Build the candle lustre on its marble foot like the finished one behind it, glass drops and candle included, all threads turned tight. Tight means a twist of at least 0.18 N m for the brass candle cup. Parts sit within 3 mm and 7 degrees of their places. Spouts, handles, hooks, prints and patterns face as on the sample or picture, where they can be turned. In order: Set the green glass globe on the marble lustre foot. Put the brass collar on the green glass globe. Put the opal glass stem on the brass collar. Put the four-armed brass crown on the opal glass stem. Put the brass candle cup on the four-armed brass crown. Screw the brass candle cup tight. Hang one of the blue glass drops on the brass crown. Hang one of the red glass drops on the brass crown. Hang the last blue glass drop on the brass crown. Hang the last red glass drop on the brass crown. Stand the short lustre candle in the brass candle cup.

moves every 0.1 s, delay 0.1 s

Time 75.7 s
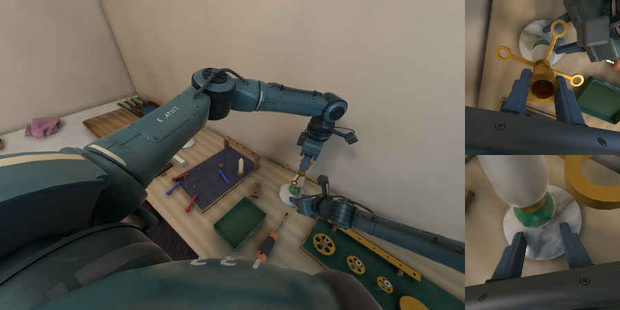C542 R563636339484571568597500522044e609560248 L561598345501600499447500415030e488530332 E532542

L500504501
L500504501500501500500
L500503502500511500500
L500501501500523500500
L500501501500537500500
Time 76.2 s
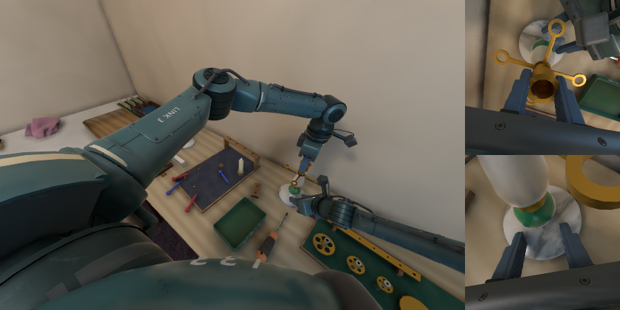C542 R563636339484571568597500522043e609560248 L561600345501600500437500422030e488530332 E532542

L500501501500549500500
L500501501500554500500e498501500
L500501501500554500500
L499501501500554500500
L499501501500555500500
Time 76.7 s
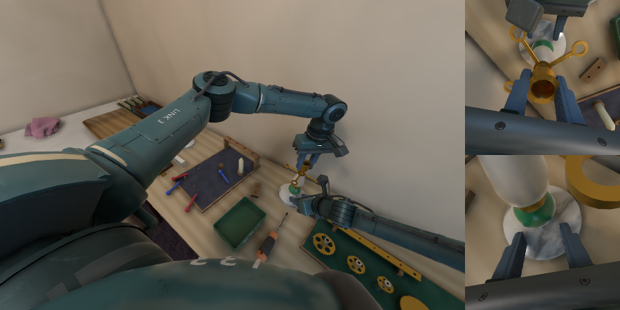C542 R563635339484571568597500523043e609560248 L561599345500600500400500502030e488532332 E532542

L499501501500555500500e498502501
L499501501500555500500
L499501501500555500500
L499501501500554499500e497500501
L499501501500554499500
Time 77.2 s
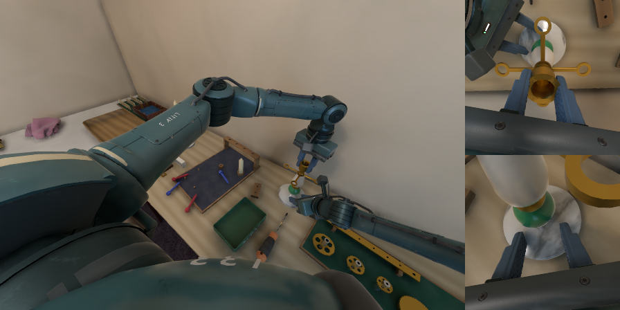C542 R563636339484571568597500523044e609560248 L561600345500600500449500586030e488535333 E532542

L499501501500555500500
L499501501499555500500
L498501501499554500500e498501501
L498501502500554500500
L498501502500555500500
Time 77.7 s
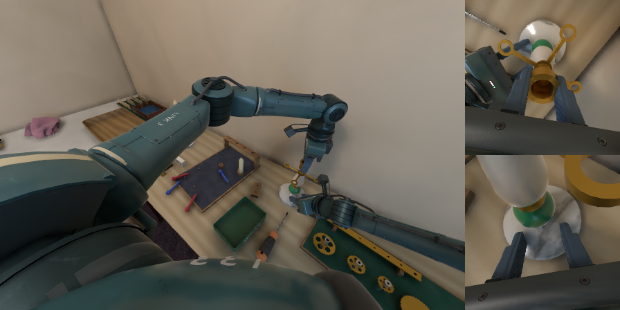C542 R563636339484571568597500523044e609560248 L561599345501600500546500589030e487535333 E532542

L499501502500554500500e499503501
L499501502500554500500
L499501502500555500500
Re499503501 L499501502500555500500e499500500
L499501502500554500500
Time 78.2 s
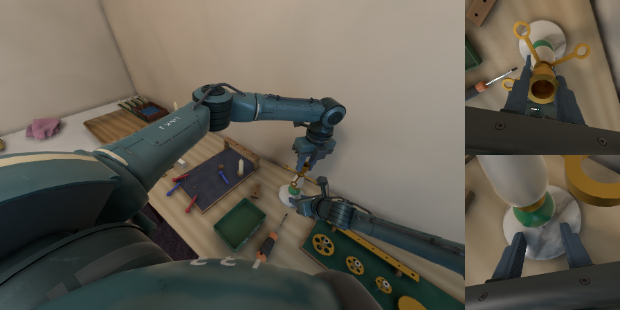C542 R563637339484571568597500523044e609561248 L561601345501600500600499508030e487538333 E532542

L499501502500554500500
L500501503500555500500
Re499503501 L500501502500553500500e500500500
L500501502500543500500
L500501502500531500500
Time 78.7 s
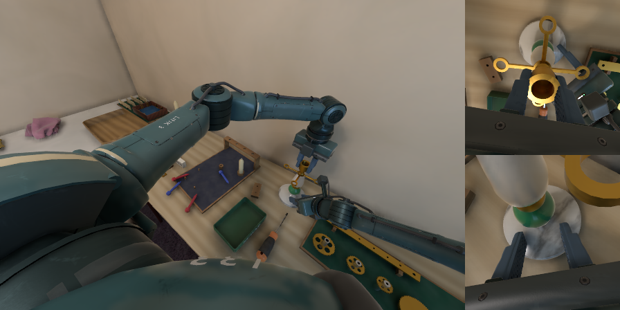C542 R563636339484571568597500523044e609560248 L561600345501600500562499422030e487538333 E532542

L500501502500517500500
hold
L500501502500501500500
hold
hold
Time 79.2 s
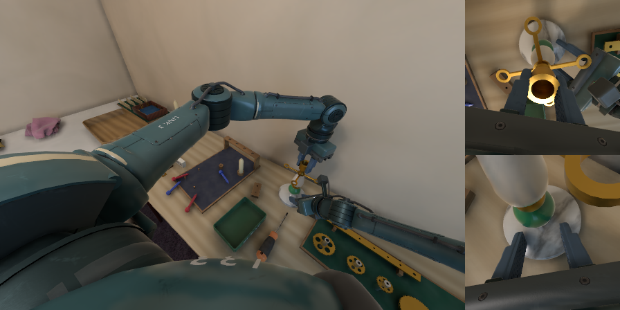C542 R563636339484571568597500523044e609560248 L561600345500600500543499410030e487538333 E532542

L500501502500499500514
hold
hold
hold
L501501500500498500500
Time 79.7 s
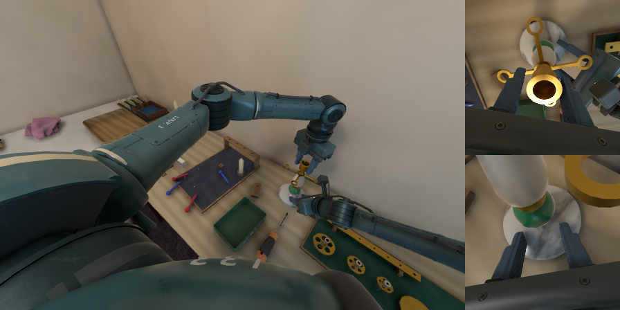C542 R563636339484571568597500523044e609560248 L561600345500600500544500410044e487538333 E532542

L501501500500489500500
L501501500499477500500e500498499
L500501501499463500500
L500501501500453500500
L500501501500448500500e500498500
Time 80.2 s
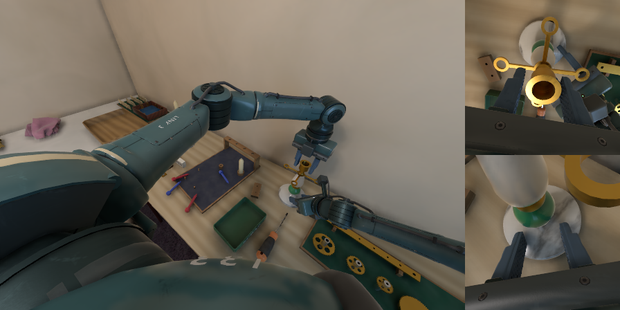C542 R563636339484571568597500523044e609560248 L561600345501600499577499436044e487538333 E532542

L500501501500447500500
L501500501500446500500
Re498504501 L501500501499446500500e501497499
L501501501499447500500
L500501501500447501500
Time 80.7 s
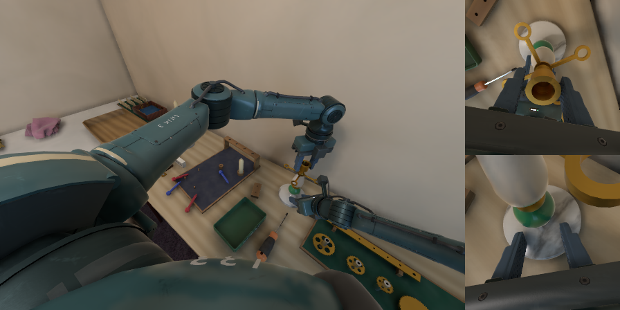C542 R563636339484571568597500523044e609560248 L561600345501600499596499529044e487537333 E532542

L500501501500446501500e501497499
L500500501500446500500
L500500501500447500500
L500501501499447500500e501498500
L501501501499446500500
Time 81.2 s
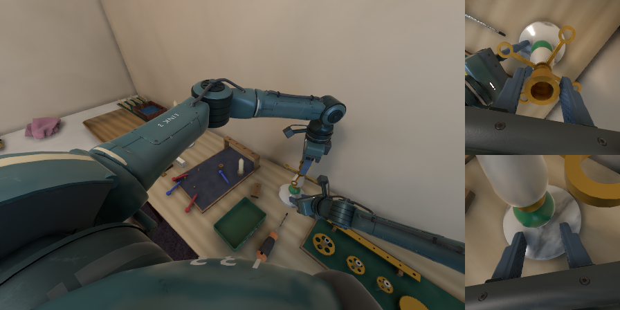C542 R563636339484571568597500523044e609561248 L561600345501600500528500596044e487536333 E532542

L501501500500447500500e501495499
L500502500500447500500
L500500501499446500500
L500500501499446500500e501498500
L500501501499447500500
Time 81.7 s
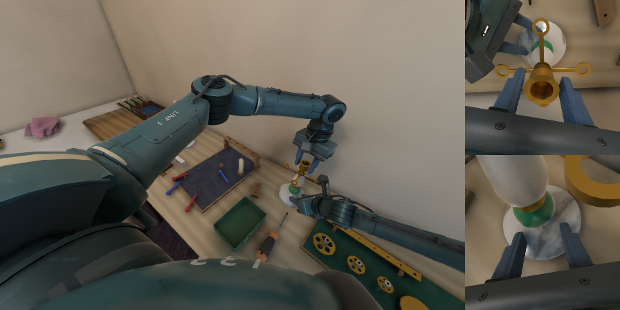C542 R563636339484571568597500522044e609560248 L561599345501600500434501575044e487534333 E532542

L501501501500447500500e501495499
L500501501500446501500
L500500501500447500500
L501500501499447500500e500496499
L501501501499447500500
